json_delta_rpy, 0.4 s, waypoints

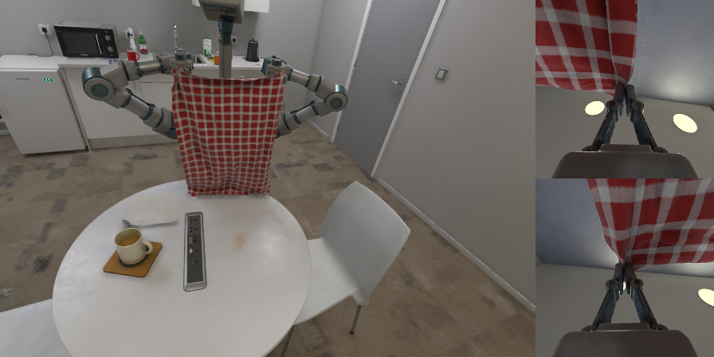R 323 -165 1330, 100 0 5, 0 100 0, 2. L 326 189 1331, 100 1 4, -1 100 1, 3. Base. Camera 1241 -56 1562, -79 20 -57, 18 98 10

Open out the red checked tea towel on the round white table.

{"right": {"position": {"x": 118.6, "y": -0.4, "z": -85.3}, "rotation": {"roll": 0.2, "pitch": 11.0, "yaw": -0.1}, "grip": 0.05}, "left": {"position": {"x": 118.4, "y": 0.4, "z": -86.7}, "rotation": {"roll": 0.2, "pitch": 10.9, "yaw": 0.1}, "grip": 0.05}, "base": {"forward": 0.1, "left": -0.1, "turn_left": 0.0}}
